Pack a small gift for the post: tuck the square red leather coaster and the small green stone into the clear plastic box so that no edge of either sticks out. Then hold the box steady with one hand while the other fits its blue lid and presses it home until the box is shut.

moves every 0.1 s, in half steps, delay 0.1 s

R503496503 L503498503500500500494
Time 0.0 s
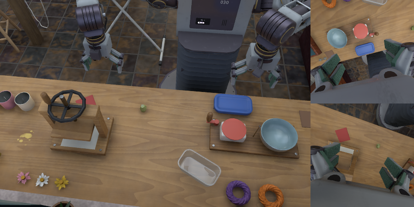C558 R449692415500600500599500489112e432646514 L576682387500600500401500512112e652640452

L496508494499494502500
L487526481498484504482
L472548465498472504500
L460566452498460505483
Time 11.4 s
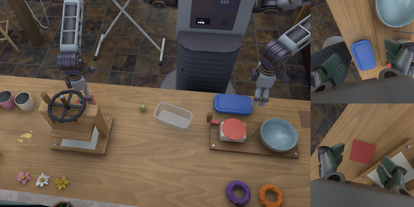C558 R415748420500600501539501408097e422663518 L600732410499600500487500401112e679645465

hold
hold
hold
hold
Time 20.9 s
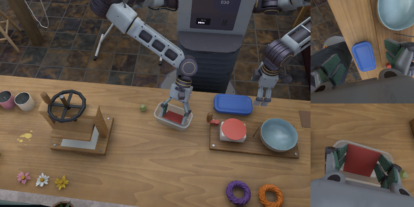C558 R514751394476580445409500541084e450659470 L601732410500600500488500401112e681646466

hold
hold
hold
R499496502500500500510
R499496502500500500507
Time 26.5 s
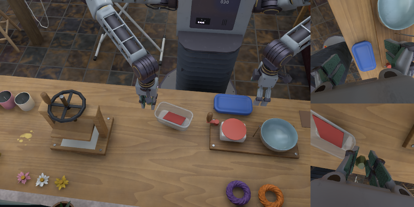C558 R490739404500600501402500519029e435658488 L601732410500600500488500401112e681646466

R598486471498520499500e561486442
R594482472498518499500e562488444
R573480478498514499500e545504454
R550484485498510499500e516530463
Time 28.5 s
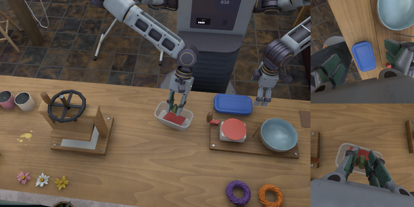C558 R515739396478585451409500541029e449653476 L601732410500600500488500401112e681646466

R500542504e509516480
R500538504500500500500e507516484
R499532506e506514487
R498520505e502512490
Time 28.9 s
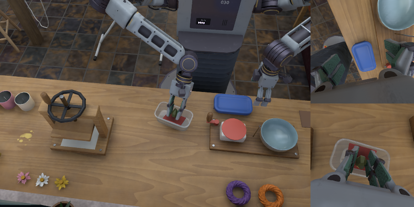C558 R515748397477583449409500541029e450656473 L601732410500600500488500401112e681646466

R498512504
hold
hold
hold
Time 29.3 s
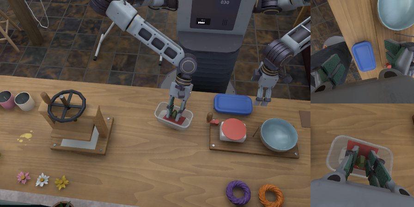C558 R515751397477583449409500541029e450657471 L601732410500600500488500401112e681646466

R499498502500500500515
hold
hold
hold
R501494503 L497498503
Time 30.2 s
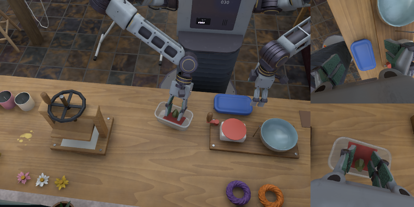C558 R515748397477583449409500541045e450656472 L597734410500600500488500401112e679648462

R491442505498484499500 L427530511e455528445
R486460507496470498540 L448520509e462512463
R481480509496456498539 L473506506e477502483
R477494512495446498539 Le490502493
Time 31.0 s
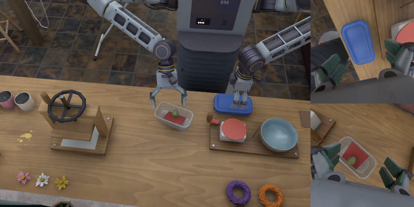C558 R508737400509580441401503488112e429661496 L581741412500600500488500401112e670653451

R485498509496460498500e482510536
R486498507496462498500e478522530
R485498509498464499500e480526524
R485496509498466499500
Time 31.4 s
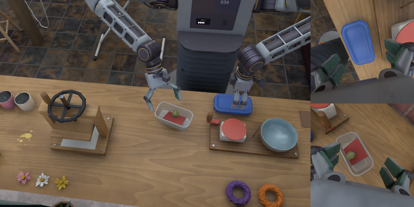C558 R505737401529578445409503458112e424663506 L581741412500600500488500401112e670653451

R485498509496466498500
R487498510496464500500
R487498510497464501500
R487498510498464499500
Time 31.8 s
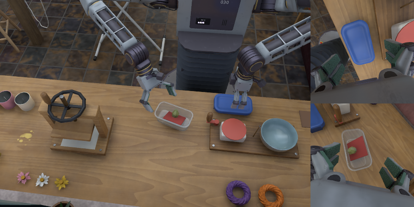C558 R502737403543577452424502435112e420672511 L581741412500600500488500401112e670653451

R485498509496462498500
R484500511496460498500
R487508510496462498500
R490514509496470498500
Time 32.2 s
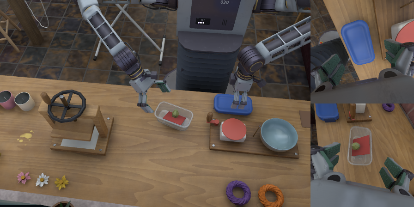C558 R498737404556575465445502416112e418678512 L581741412500600500488500401112e670653451

R495516506497482501500
R500514504499492502500e506490487
R502508501
R502500501
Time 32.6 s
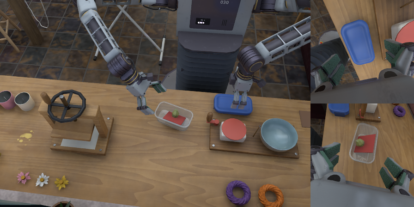C558 R496741405561574473459500409112e418679511 L581741412500600500488500401112e670653451

hold
hold
hold
hold
R502506501500500500497 L503506503
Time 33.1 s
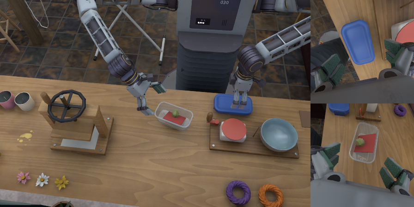C558 R496741405561574472459500409112e418679510 L581741412500600500488500401112e670653451

R504518502500500500491 L504518506
R506534501500498500500e506494481 L507536510
R507544499500498500496e509488475 L509550510
R505544498e510492474 L509554510
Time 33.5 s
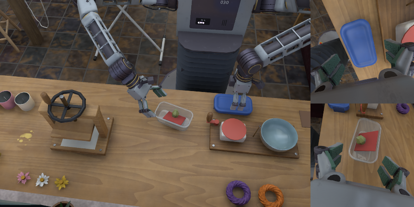C558 R497747405561574473460500409102e418679509 L581747413500600500488500401112e670654450

R502538501e506496481 L505550509
R501526503e507494484 L502544505e500530480
R500514500e507490485 L501536503e504540480
R502506501 L502526501e505534485
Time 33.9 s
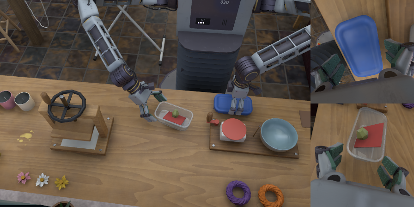C558 R497755404561574473459501409102e420677505 L582758415500600500488500401112e669658447

L502518501e498518490
R501496503
L501500503
hold
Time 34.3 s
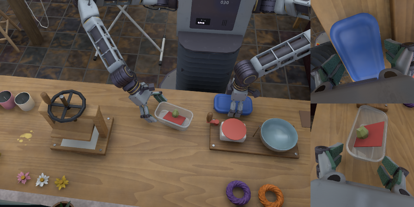C558 R497756404561574473459501409102e420677504 L582761414500600500488500401112e670663445

hold
R501506503
R499512502500500500469 L502498501500502500473
R499510502
hold
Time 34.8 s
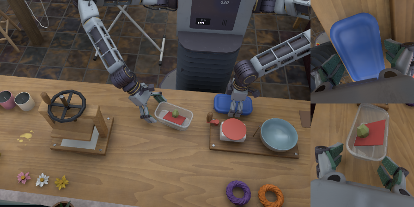C558 R497758404561574473459501409100e420677504 L582761414500600500487500401112e670663445

hold
hold
hold
hold
hold
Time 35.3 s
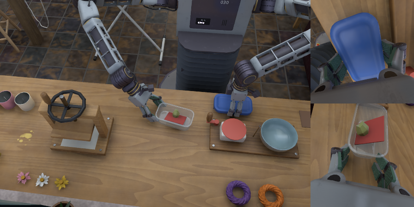C558 R497758404561574473459500409071e420677504 L582761414500600500487500401097e669663445

hold
hold
L501496503
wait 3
R503498503500498500522
hold
hold
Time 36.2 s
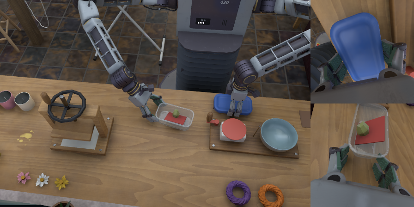C558 R497758404561574473460500408082e420677504 L582761414500600500487500401097e669663445

hold
R504496502500498500500
R506496496500494500500e510492478
R508498492500490500500e513490471
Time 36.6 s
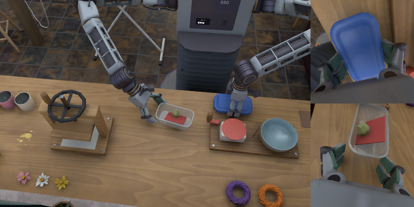C558 R497758404562574474461500408093e420678504 L582761414500600500487500401097e669663445

R509498491500488500500e514492469
R507496494500490500500e511494474
Re506498487
R502496501
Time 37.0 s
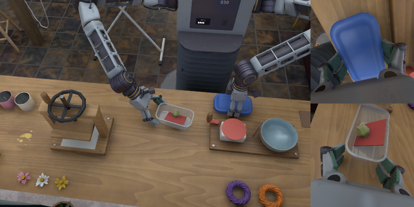C558 R498758402563574479468500405093e422676499 L582761414500600500487500401097e669663445

hold
R501496503500500500478
hold
hold
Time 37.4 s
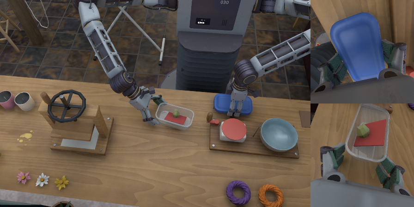C558 R498758402564574479468500405091e422676499 L582761414500600500487500401097e669663445

hold
hold
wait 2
R502498501500500500490
hold
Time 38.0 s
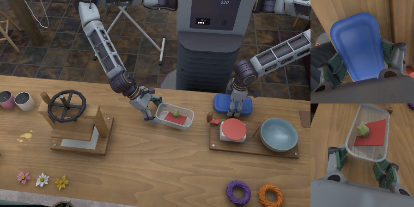C558 R498758402564574479468500405078e422676499 L582761414500600500487500401097e669663445

hold
hold
hold
L501488503
L501474503
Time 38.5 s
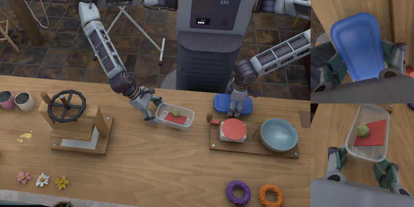C558 R498758402564574479468500405078e422676499 L582761415500600500487500401097e669663445

L502452501
L502434501
L501420503
L501414503e506472520
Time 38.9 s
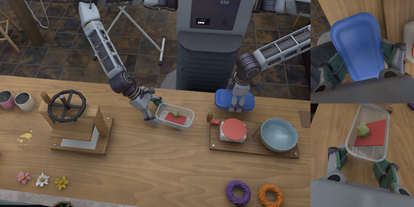C558 R498758402564574479468500405078e422676499 L582750414500600500487500401097e671660447

L501410503500498500500
L500414500500496500500
L492428499500488500500
L485446495501476498500
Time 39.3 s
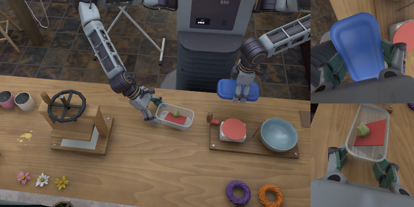C558 R498758402564574479468500405078e422676499 L581731414500600500489500401097e674655452

L475466493501462498500e465474495
L467484490500452500500e458474492
L462494487499446502500
L460498487499442502500
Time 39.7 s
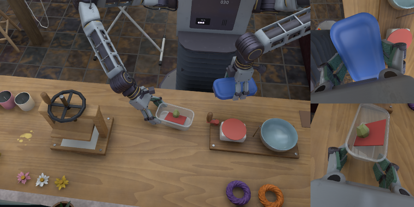C558 R498758402564574479468500405078e422676499 L575726412501600500520500402097e667649452

L460498487499442502500
L461498489499442502500
L461498489500442500500e448480494
L462496487500442500500
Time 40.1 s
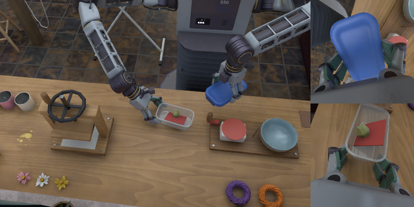C558 R498758402564574479468500405078e422676499 L566726409500600501561500421097e657646450

L460496487497442501500
L462496487497442501500
L462496487499442502500
L462496487499442502500
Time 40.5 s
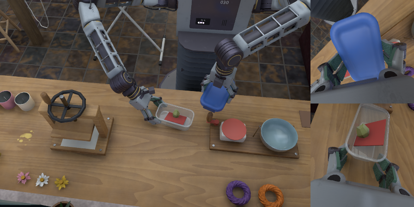C558 R498758402564574479468500405078e422676499 L557726406501600500589499455097e646642449

L462498487500442500500e444490499
L461496489500442500500
L459496488499442502500
L462498487499444502500
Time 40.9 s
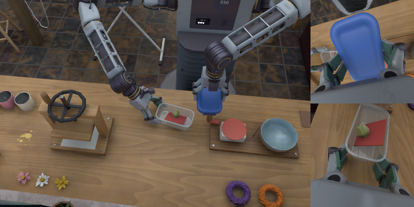C558 R498758402564574479468500405078e422676499 L548726403501600501600499498097e634639449

L462498487499444502500
L462496487499442502500
L461496489500442500500
L461496489500442500500
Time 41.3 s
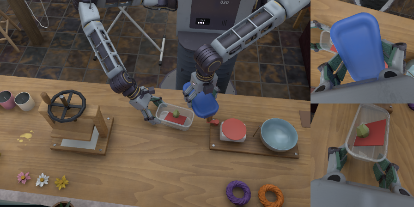C558 R498758402564574479468500405078e422676499 L539726400500600501591500541097e623639450

L462498487500442500500e456518491
L462498487497442501500e458520490
L462498487497442501500e459524488
L461500489499444502500e460528487
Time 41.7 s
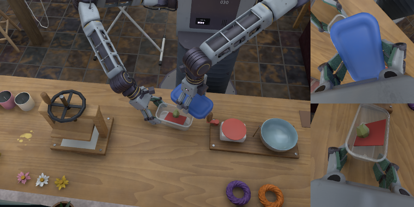C558 R498758402564574479468500405078e422676499 L529726397501600500564499577097e613641449

L467514490499452502500e466532483
L475530491499462502500e475538478
L484554497500476500500e480542476
L489568500500488500500
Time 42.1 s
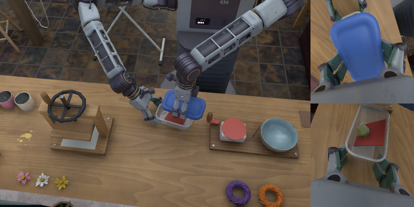C558 R498758402564574479468500405078e422676499 L522731395500600501535499594097e607647447

L484558506e482540481
L476540509e484540482
L478522510e483530488
L483510510
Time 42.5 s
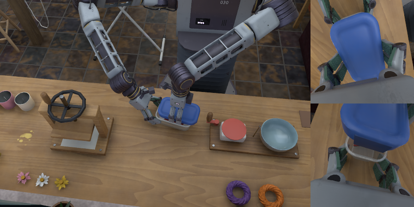C558 R498758402564574479468500405078e422676499 L518743396500600501532499595097e603654443

hold
L499498502
hold
hold
